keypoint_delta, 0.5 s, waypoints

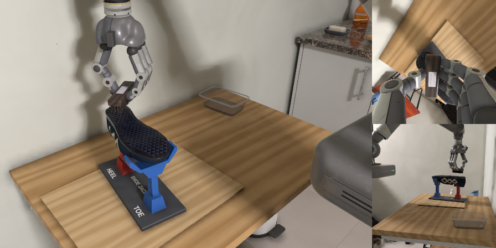R -154 323 764, -1 100 2, 99 1 -17, 28, tips 0 -30 175, 30 22 178, 0 22 177, -30 21 177. Base. Camera 588, 0 49 87, 100 1 0

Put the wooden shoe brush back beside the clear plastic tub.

R554492517496496515466499542t500523493i500487495m500487496r500488497 B500500500
